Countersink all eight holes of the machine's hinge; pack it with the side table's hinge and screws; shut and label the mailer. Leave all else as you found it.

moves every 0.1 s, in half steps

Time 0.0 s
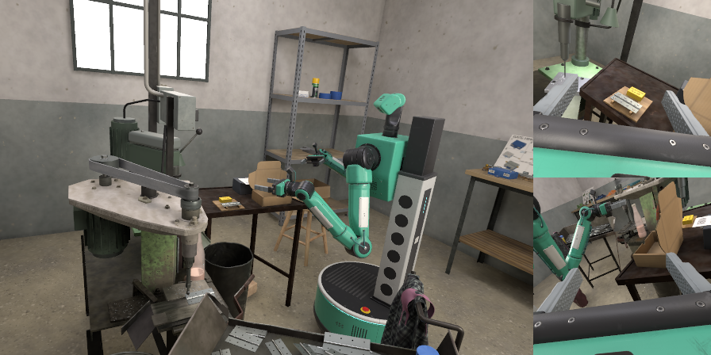C516 R576613757457507410412519543110e682646789 L502613625412507547547496588110e621670601

R503498499 L503498499
R503496499 L503494499
R503488499e498488499 L501486498e497488501
R500476500e498476499 L500476500e499476502
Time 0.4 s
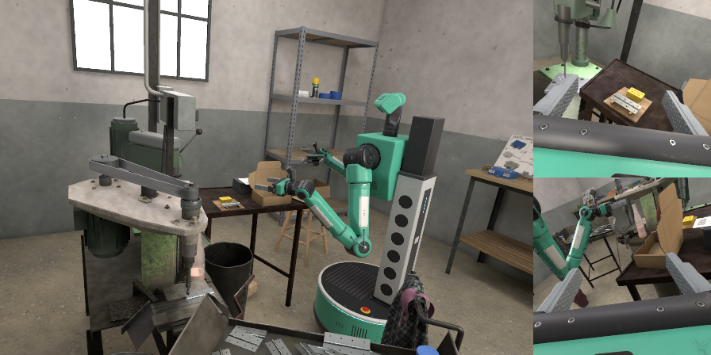C516 R576611757458507410412519543110e682646789 L502611625412507547547496588110e621670601

R500462500e498462499 L503464499e501464503
R503454499e497458501 L503454499e497460501
R503444499e496452503 L503444499e490456498
R503448499e496454503 L501446498e490458498
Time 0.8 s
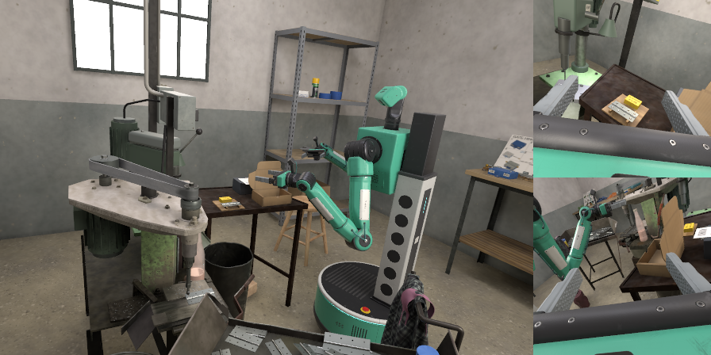C516 R576601757458507410412519543110e682637789 L503601625412507547547496588110e620661601

R501452498e499456502 L501452498e496458500
R501456498e500458500 L502456501e500458500
R503456499e498456499 L502456501e500458500
R502456501e498456499 L503456499e499458502
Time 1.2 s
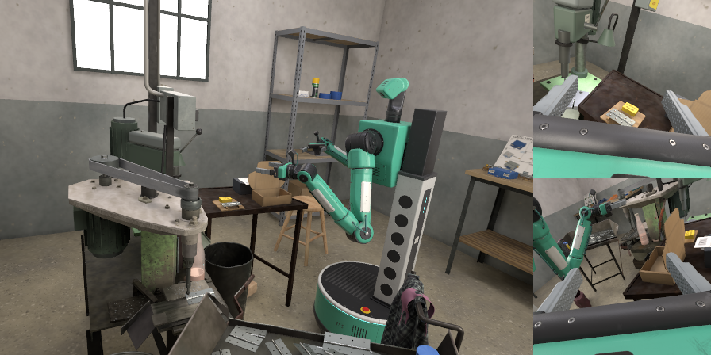C516 R576592757458507410412519543110e682628789 L502592626412507547547496588110e620652600

R502458501e500458500 L501458498e501458503
R503456499e498456499 L503458499e502458501
R503456499e500458500 L503456499e500458500
R501454498e498456499 L503454499e497458501
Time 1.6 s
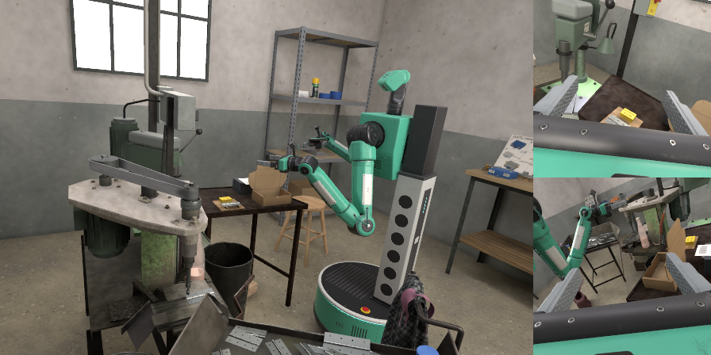C516 R576583757457507410412519543110e682619789 L502583625412507547547496588110e620643600

R501456498e498456499 L501456498e499458502
R503456499e498458499 L501456498e499458502
R503456499e500456500 L503456499e499458502
R503456499e500456500 L503454499e499458502
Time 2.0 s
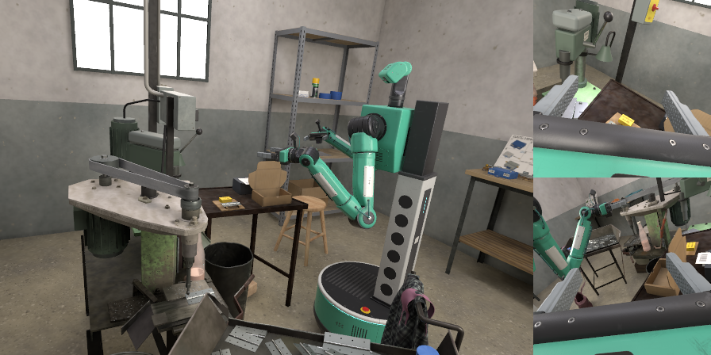C516 R576574757458507410412519543110e682610789 L502574625412507547547496588110e620634600

R503456499e498456499 L503456499e500458500
R502458501e498458499 L502458501e502456501
R501468498e502460496 L502468501e509458504
R503478499e502472496 L501478498e508470506
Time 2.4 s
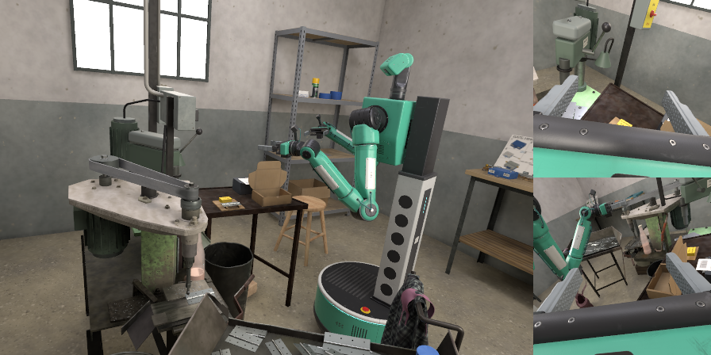C516 R576567757458507410412519543110e682601789 L502567626412507547547496588110e621625601

hold
L503496499
hold
R501496498
hold
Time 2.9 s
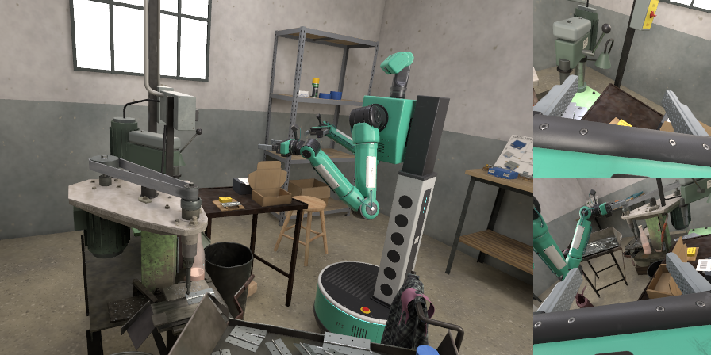C516 R576566757457507410412519543110e682599789 L502566626412507547547496588110e621623601

hold
B501505505
B502513513
B504523522
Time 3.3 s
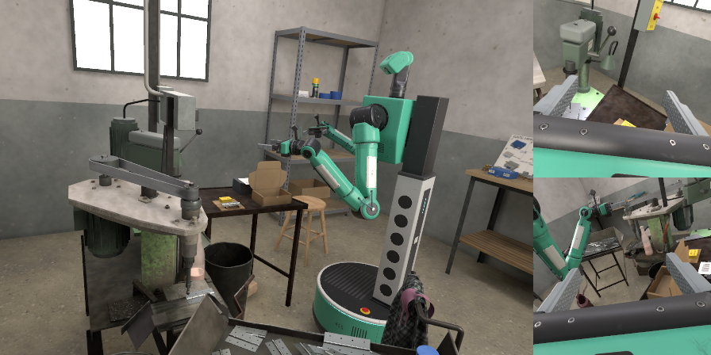C516 R573566755459506409411518541110e678599788 L502565622411507546546496589110e621623599

B505533530
B507542539
B507550547
B508556553
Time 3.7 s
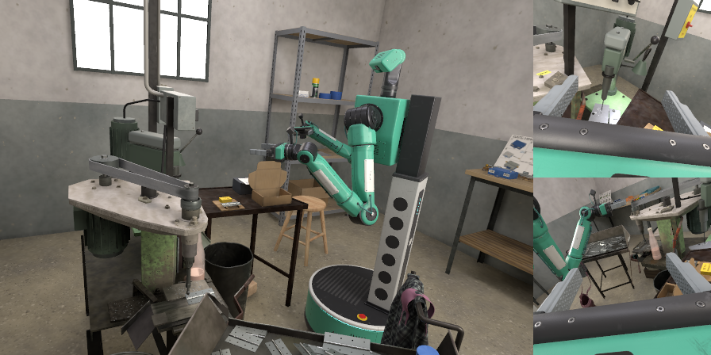C516 R546566729471507405406519530110e652599777 L493566588406507534534496594110e615623583

B508562558
B509566563
B509569565
B509571567
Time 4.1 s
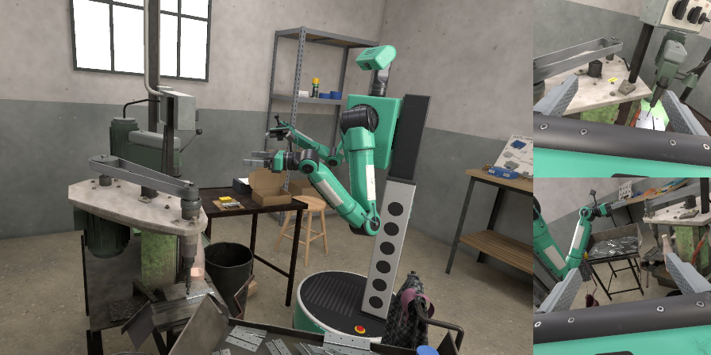C516 R515566687489507401402519512110e611599754 L488566538402507516516496599110e609623557

B509571567
B509569566
B509565562
B508562558
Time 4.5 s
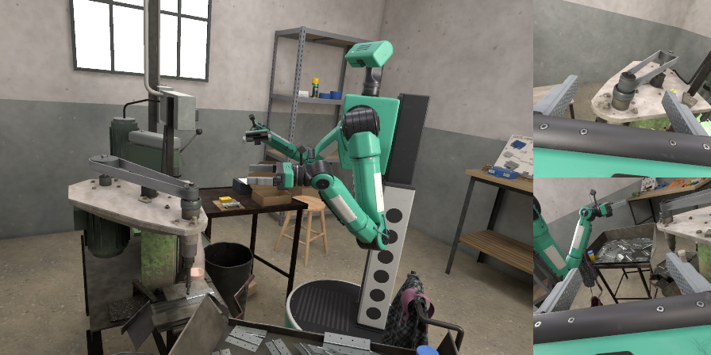C516 R492566638508507401402519493110e572599722 L493566487400507498497496600110e609623528

B508555552
B507549546
B506541539
B505533531
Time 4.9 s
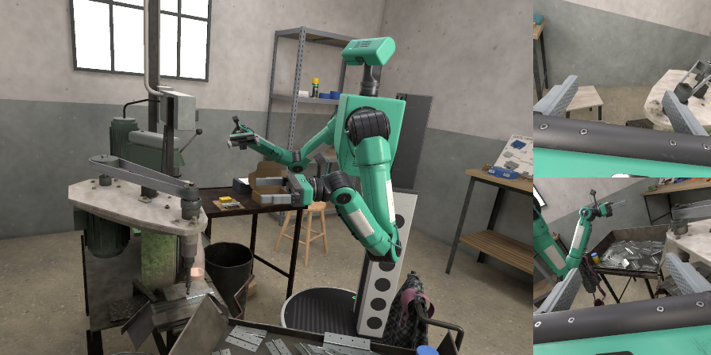C516 R481566602521507402404519481110e549599695 L502566453401507485485496599110e612623507

B504523522
B502512512
hold
hold
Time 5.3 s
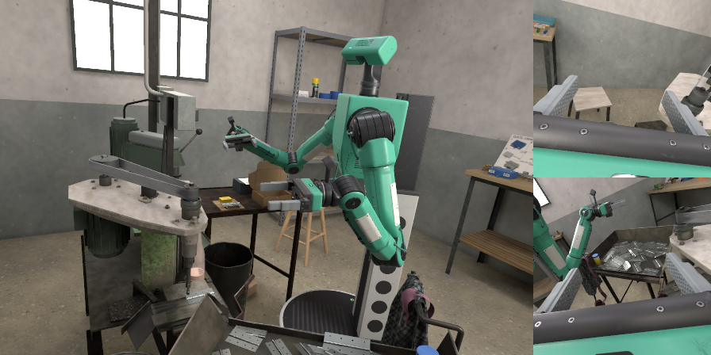C516 R480566594524507403404519478110e543599686 L505566445402507482481496598110e613623501

hold
hold
hold
hold
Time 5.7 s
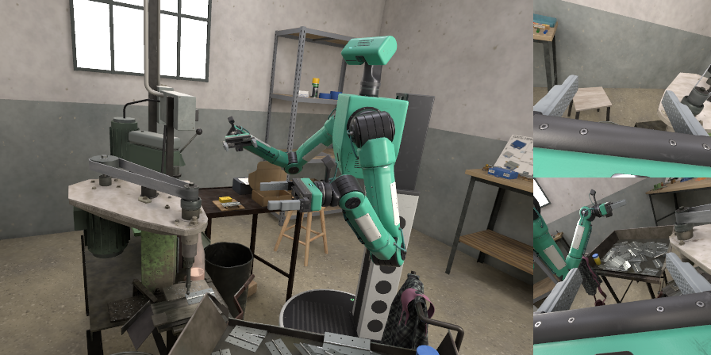C516 R480566594524507403404519478110e543599686 L505566446402507482481496598110e613623501

hold
hold
L501498503
L495494506500502504500
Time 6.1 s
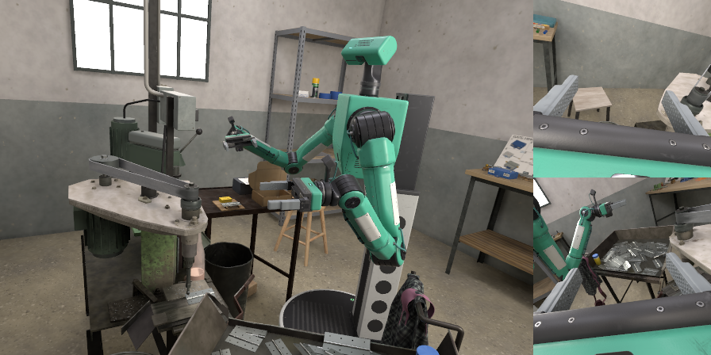C516 R480566594524507403404519478110e543599686 L505566446402507482481496598110e613623501

L489488515501506507500e497500496
L482482525499510511500e500498491
L475476534499512515500e500498491
L470470544502514519500e498500490
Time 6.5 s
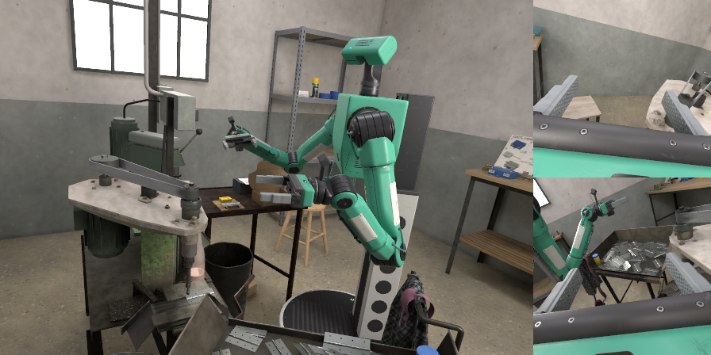C516 R480566594524507403404519478110e543599686 L500562452401498489489494599110e613623500

L467466551502516523500e496500489
L466462557505518527500e497500488
L466460561509518528500e498498486
L466458566512520530500e497496483
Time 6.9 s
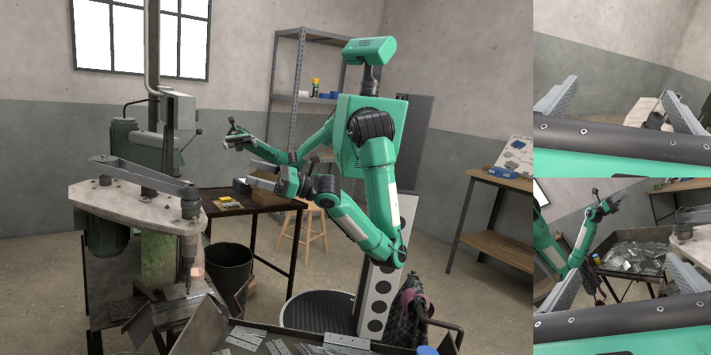C516 R480566594524507403404519478110e543599686 L492554464402479501503489599110e612623498

L470460568516520532500e497496483
L473464567522518533500e497498483
L476468564527516531500e496498480
L476476560531514528500e495496478
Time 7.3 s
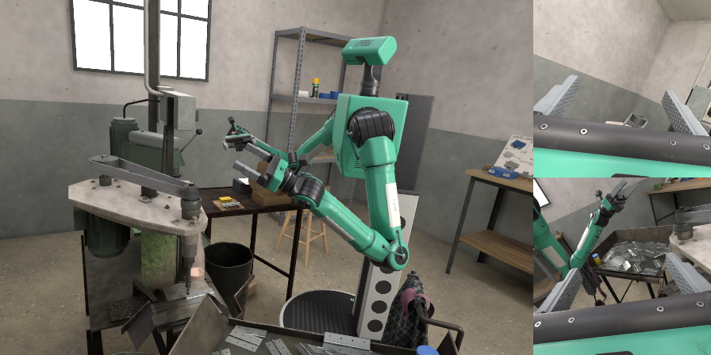C516 R480566594524507403404519478110e543599686 L487548476409460507518477596110e611622494

L477490553536510522500e496494476
L477506549541508515500e496494476
L476526546546506506500e496494476
L470550544548502496500e496492476
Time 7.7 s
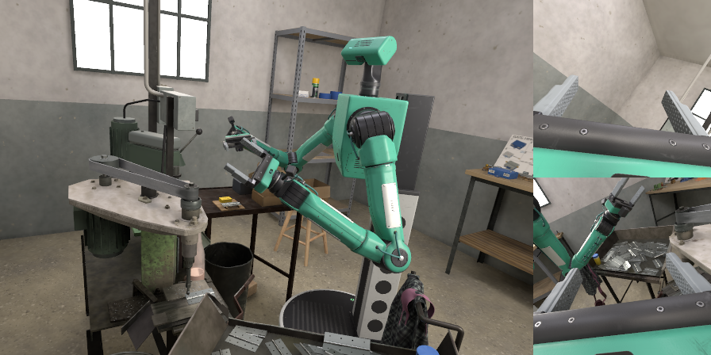C516 R480566594524507403404519478110e543599686 L480551488414449496527448581110e611621490

L470574545549498486500e497492474
L473598552547496476500e496492471
L477626562547496462500e492492470
L486638575539498455500e484492468
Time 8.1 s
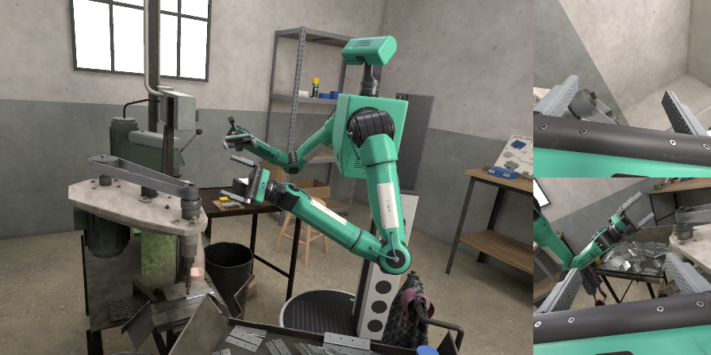C516 R480566594524507403404519478110e543599686 L474573500406472479511420559110e610620485

L496640593533502449500e472492467
L504624608521506450500e456494466
L510600618513510455500e437496465
L515574618505514462500e422496467
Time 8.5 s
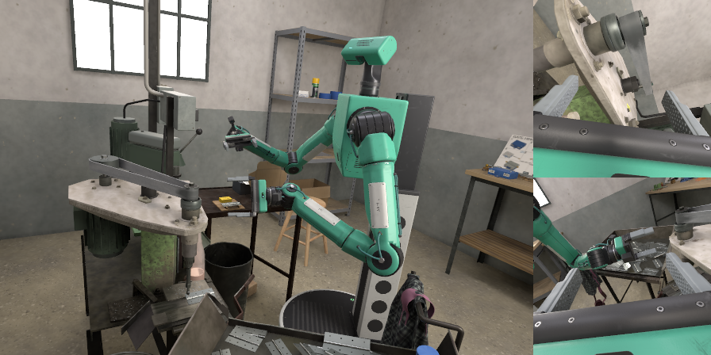C516 R480566595524507403404519478110e543599686 L475596520402504480487413548110e603619479

L519554613498516468500e412494467
L523544604491518472500e405490466
L530540590487518476500e407484467
L536542573483516476500e411478469
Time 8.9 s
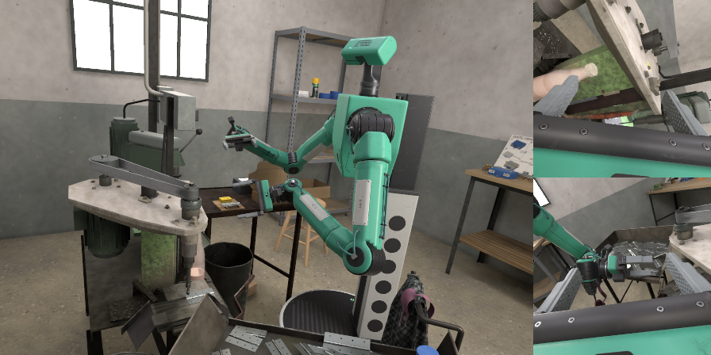C516 R480566595524507403404519478110e543599686 L481609543404526491474422556110e585617473

L543546554478514476500e414474470
L545548535474512476500e419472470
L547548518470510479500e425470471
L547546503469508481500e431466474
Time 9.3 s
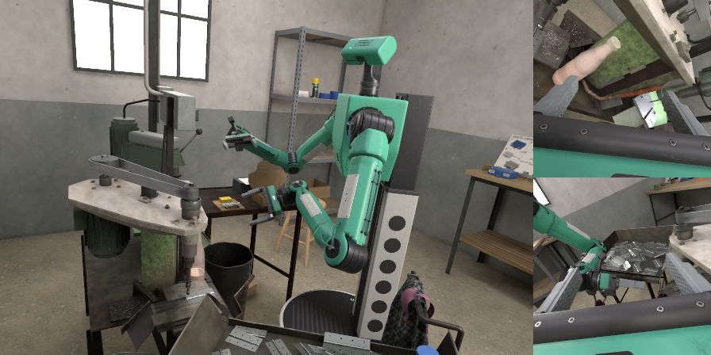C516 R480566595524507403404519478110e543599686 L490619549408539492467437571110e569611467

L545546488468506483500e437466474
L542542476468504483500e443466475
L540536468467504485500e449466478
L537530460467502486500e454464480
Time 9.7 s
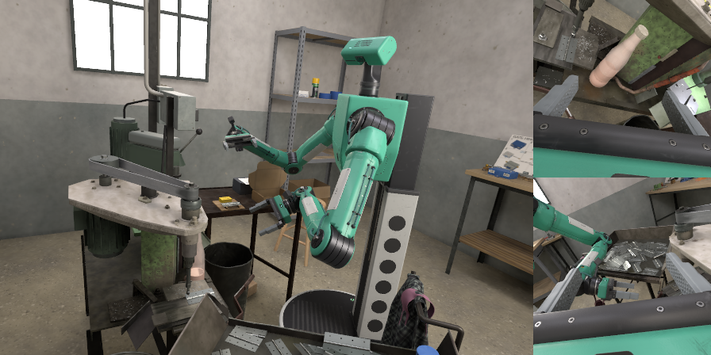C516 R480566594524507403404519478110e543599686 L501630543414548483463463585110e557604462

L532526456469500490500e459466483
L529522454471498491500e464470483
L524516454473498492500e469474485
L521512457475498492500e475476488
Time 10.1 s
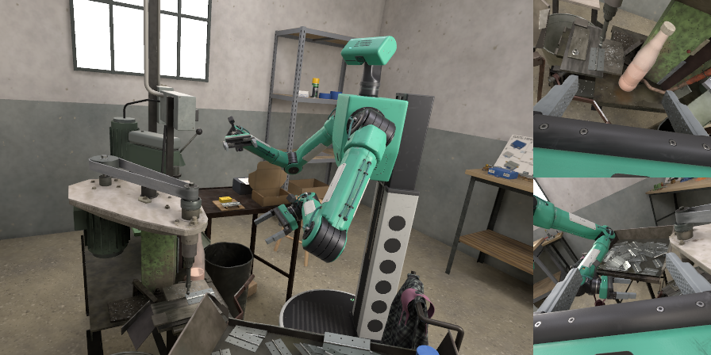C516 R480566594524507403404519478110e543599686 L506634534417549473461483590110e550598458

L519508460478498494500e478476490
L515506465482498496500e483480490
L514504471486498498500e486486493
L510502478488498497500e489490495
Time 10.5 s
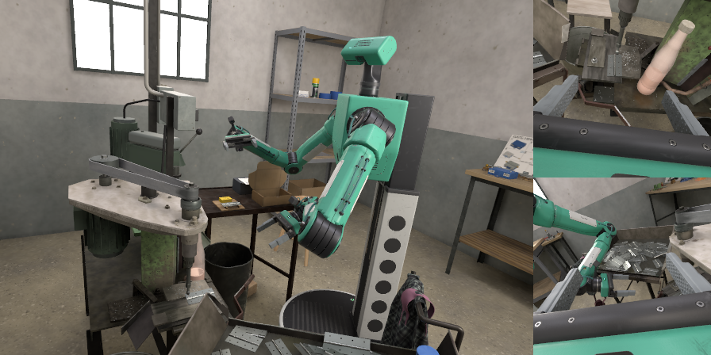C516 R480566594524507403404519478110e543599686 L510636526419547465459498591110e547594456

L506500487e495494497
L503500493e496494498
Le497498501
hold
hold
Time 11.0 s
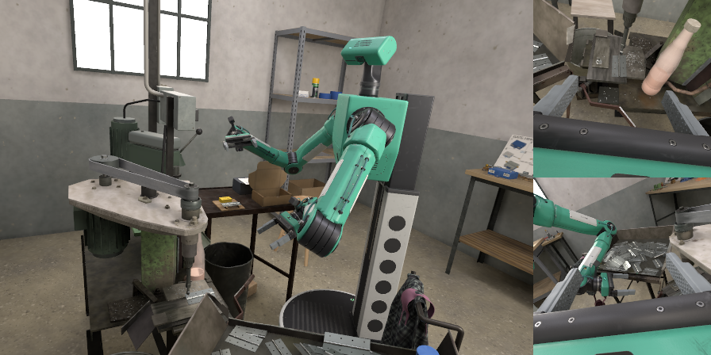C516 R480566594524507403404519478110e543600686 L510636525420547464458499591110e546593455

hold
L502498501
hold
L504496502
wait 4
R502492496499500502500
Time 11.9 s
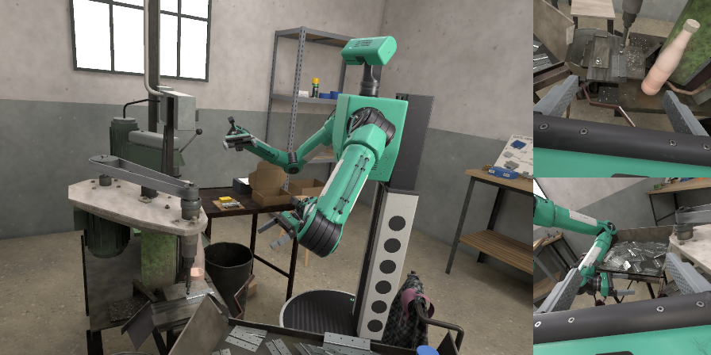C516 R480566594524507403404519478110e543599686 L510636525420547464459499591110e546593455

R498480490496502505500e492490503
R495466482493504506500e487482509
R496454476489508508500e482478514
R494442471487508509500e478474514 L503498499498500499500
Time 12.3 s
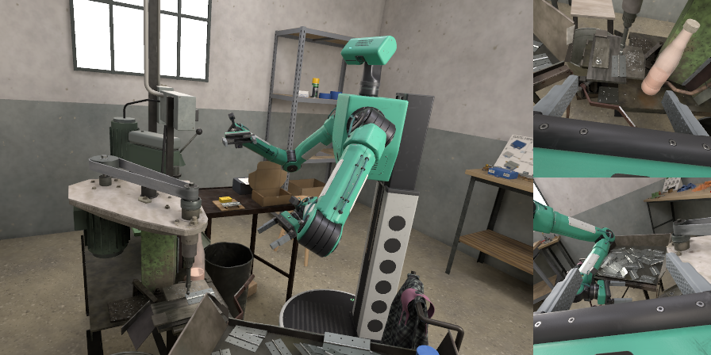C516 R479561592522504402403515479110e540596688 L510636525420547464459499591110e546593455

R494432466484510510500e474466517
R494424462483514512500e473458520
R494420462481516511500e472454522
R494418462480518508500e471450524
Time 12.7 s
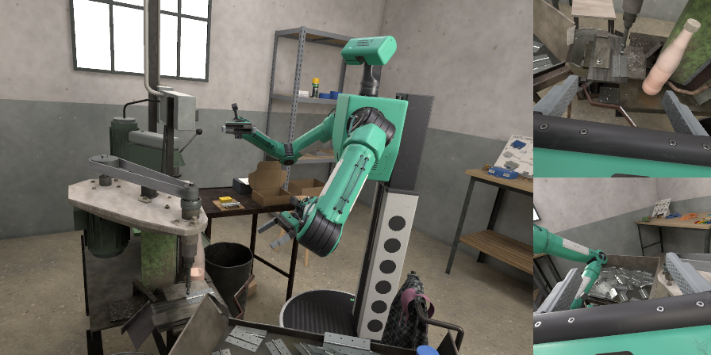C516 R477544583512492401401504487110e535588692 L510636525420547463458500591110e546592455

R493420463480520508500e472444526
R491424467481524507500e472440526
R487428472483528503500e475436528
R484438477486530502500e477432529
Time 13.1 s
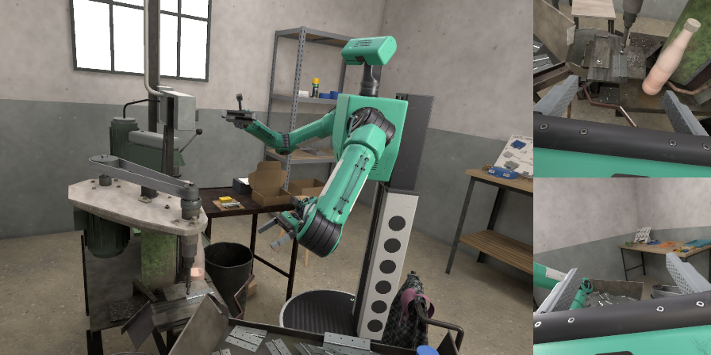C516 R475529576497479402400499504110e529575698 L510636525420547463458500591110e546593455

R483448485489532499500e482430529
R477462493492536498500e486434529 L502500501
R471474504495540496500e490430531
R467488513499542493500e493430530
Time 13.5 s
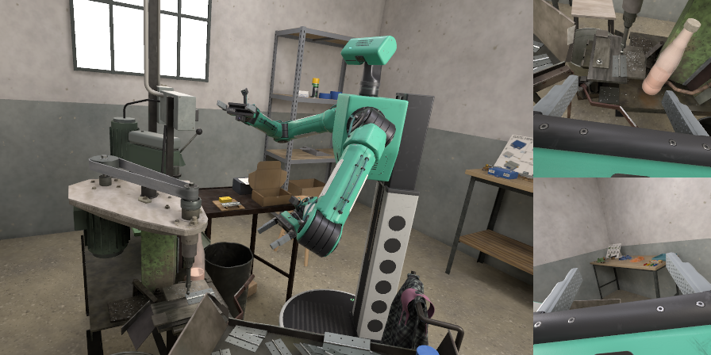C516 R470521573476474407403501525110e526560704 L510636525420547463458500591110e546593455

R466498524502544492500e498432528
R466508535506544492500e501436525
R467516542510544494500
R468522549512544493500
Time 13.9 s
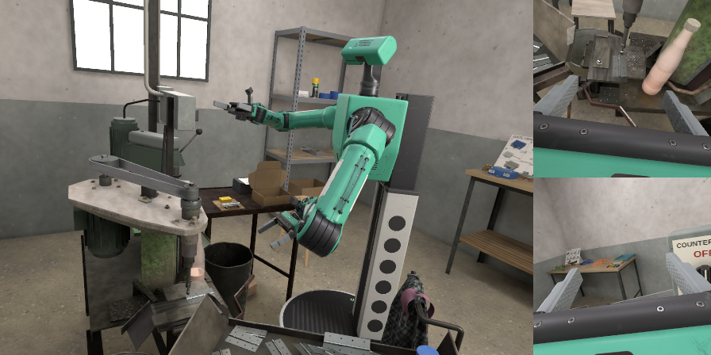C516 R462522580443479420418505557110e526547710 L510636525420547463458500591110e546593455

R472524555513540491500
R477526558513538491500
R484526557512534493500
R489524550512530494500e509470513
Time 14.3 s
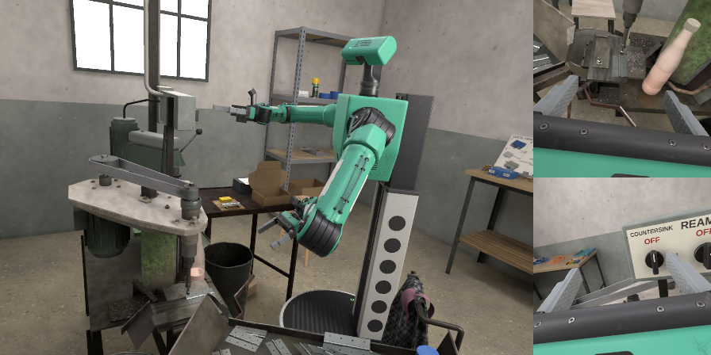C516 R457528591422490438437504578110e528537714 L510636525420547463458500591110e546593455

R491520542512524494500e506470510
R494514535509520495500e504474506
R497510525506514496500
R500502513
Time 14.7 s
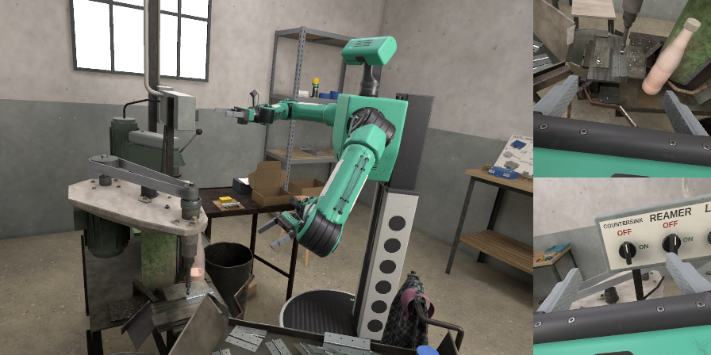C516 R455532599414496449449500586110e529532716 L510636525420547463459500591110e546593455

hold
hold
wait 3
R504496500
hold
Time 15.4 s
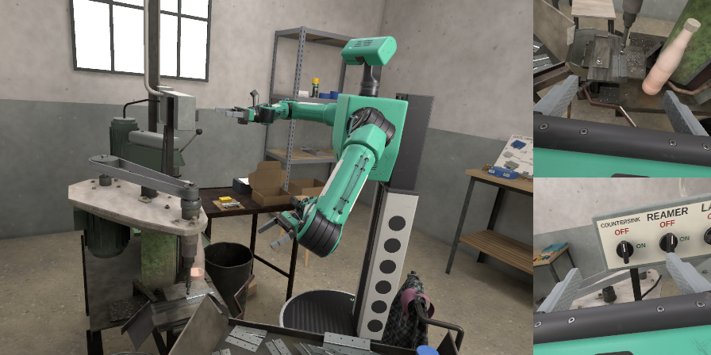C516 R455532599414496450450500586110e530532716 L510636525420547463458500591110e546593455

hold
R503498499
hold
L495504497
L475524488502498496500
L453548478503496493500
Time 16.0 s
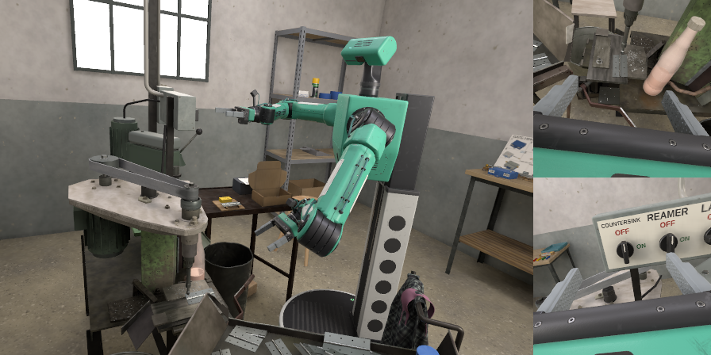C516 R455532599414496450450500586110e530532716 L506639523421549463458500591110e546592455

L434572466507496490500
L423584461508496488500
L418588459506496487500
L422582463506496487500
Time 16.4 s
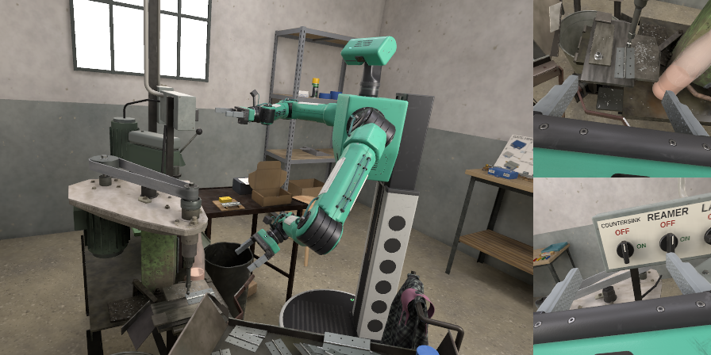C516 R455532599414496450450500586110e530532716 L490657515427557462454500589110e545589452

L437566470507498490500
L457546479506498492500
L478522490
hold
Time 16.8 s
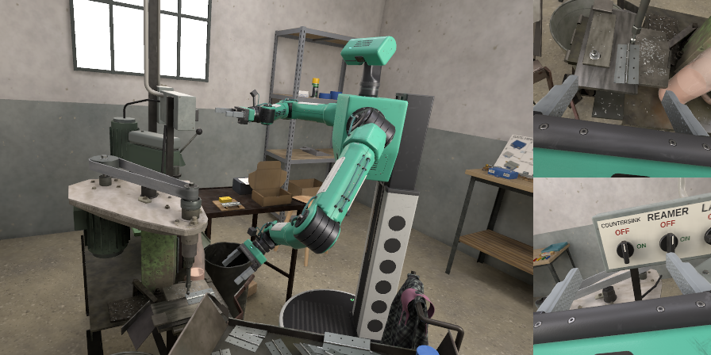C516 R455532599414496450450500586110e530532716 L482665511430561463453499588110e543589453

L502498501
hold
L496502498500500500472
L477514491e487498509
R498504499501502498478 L459526487500498500460
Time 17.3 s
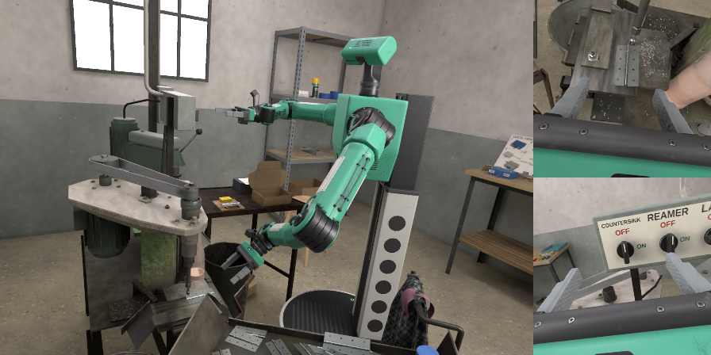C516 R455531599414496450450500586110e530532716 L480667510430561463453500588083e543589454

R487520494502502496500 L446532483500496500461
R476530486503502495460 L442536481500496500460
R467520480502502496473 L441538479500498500471
R462506477501500498473 L449538482500498500490
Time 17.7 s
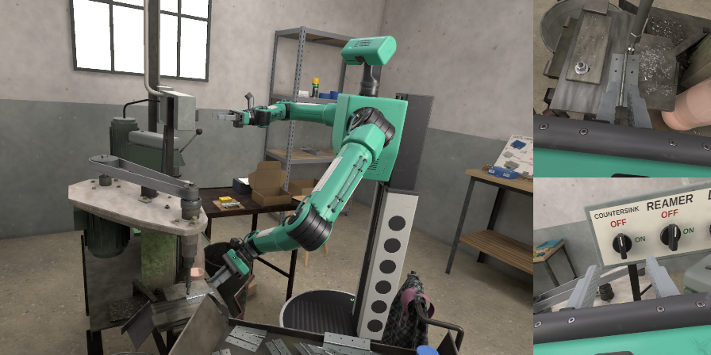C516 R449536596413500451451500587051e526533712 L466676505431561461451500587014e539590458

R462498477 L465532485
R462496477 L480526491
R462498477 L493520497
R460498477 L501516498
